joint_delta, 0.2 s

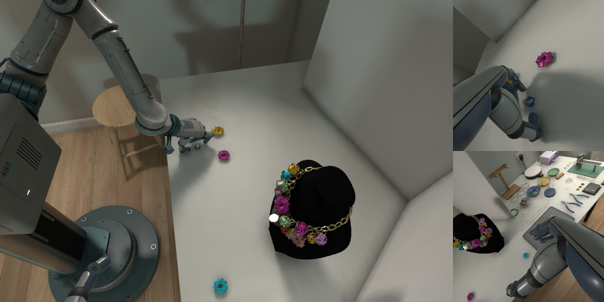R joints 153 84 74 110 -44 -109 137, 470 -312 351, 37 69 -62, 61 -68 -40, 93, tips 15 -10 122, 21 103 119, 4 105 123, -13 105 119, -28 101 98. L joints 142 26 27 122 55 59 -80, 521 166 -1, 2 2 -100, -92 -40 -2, 24, tips 16 -18 107, 16 -79 105, 6 -35 82, -9 -30 73, -17 -31 64. Torso joints 624. Camera 594 -355 764, 3 55 -84, 100 -4 1

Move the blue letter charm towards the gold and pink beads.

L500500500500499500501503t499502500i500499500m499499504r500499504l500498505
